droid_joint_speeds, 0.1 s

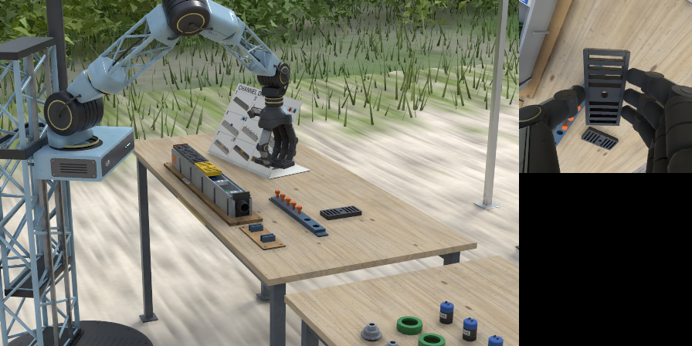R joints 18 48 59 108 -52 54 4, 641 257 144, 2 1 -100, 48 88 1, 51, tips 0 -39 175, 30 35 178, 0 35 178, -30 35 178. Torso joints 502. Base. Camera 989 -2410 925, -14 94 -30, 99 15 0

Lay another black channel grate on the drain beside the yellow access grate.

[0.20, -0.47, 0.04, 0.72, 0.17, -0.40, 0.95, 0.76, 0.000, 0.000, 0.000, 0.000, 0.000, 0.000, 0.000, 0.000, 0.000, 0.000, 0.000, 0.000, 0.005, 0.000, 0.000, 0.00]
